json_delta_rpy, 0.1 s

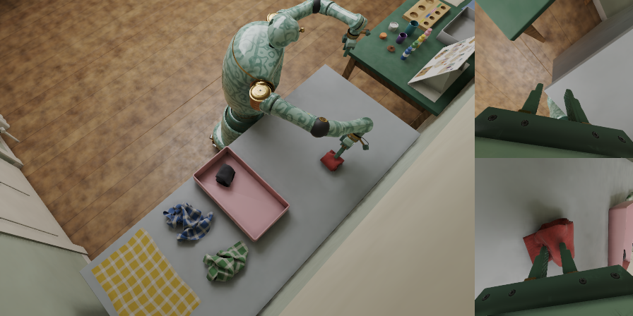R 556 -343 839, -35 -53 -77, -44 -64 63, 23. L 536 305 929, -1 0 -100, 7 -100 0, 42. Base. Camera 157 -1112 2322, -8 40 -91, 98 19 0

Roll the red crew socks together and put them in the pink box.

{"right": {"position": {"x": 2.7, "y": 2.6, "z": 4.0}, "rotation": {"roll": 2.6, "pitch": -1.5, "yaw": -0.1}, "grip": 0.35}}
